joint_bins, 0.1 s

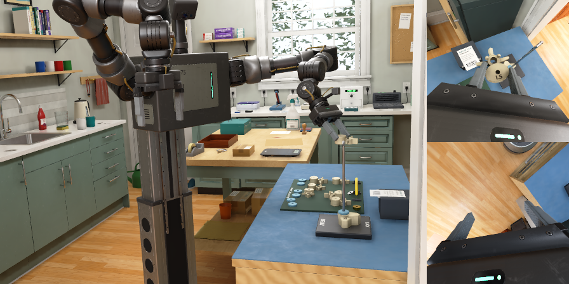R joints -32 139 34 104 -70 36 138, 481 -412 430, 0 0 -100, 0 100 0, 110. L joints 100 51 -106 128 -59 -41 -30, 567 276 289, 70 -10 -71, -14 -99 0, 46. Torso joints 916. Base. Camera 1450 -1096 577, -74 65 -18, 67 74 -5

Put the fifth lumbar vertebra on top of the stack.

128 128 128 128 128 128 128 255 133 114 130 118 118 134 144 84 128 128 128 128
